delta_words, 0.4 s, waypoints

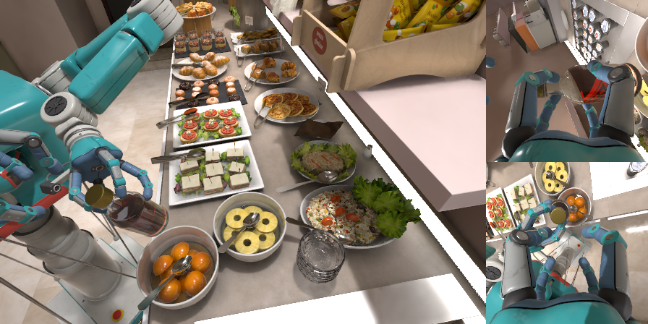R -268 224 191, 28 93 24, -71 37 -59, 62, tips 0 -38 123, 38 0 123, 0 38 123, -38 0 123. L -212 315 240, 60 25 -76, -47 88 -8, 55, tips 0 47 123, 23 0 121, 0 -22 120, -45 0 123. Camera 619, -4 70 71, 100 5 0

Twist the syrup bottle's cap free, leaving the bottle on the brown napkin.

R right 0 open 1t500500500i500500500m500500500r500500500 L left 28 up 11 near 20 tipaway 1 cw 5 tipright 1 close 15t500478496i491504497m493509496r531504492
